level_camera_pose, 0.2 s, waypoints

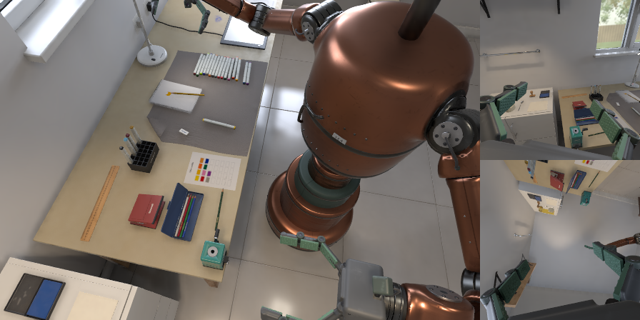R -194 554 820, -12 18 -98, 90 42 -4, 138. L 59 545 82, -95 18 27, 32 32 89, 138. Camera 1027, 0 87 50, 100 0 0
R451638455488518402590542496138 L515636270405518527532532589138

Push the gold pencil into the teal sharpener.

R451633455488518402590542496138 L515631270
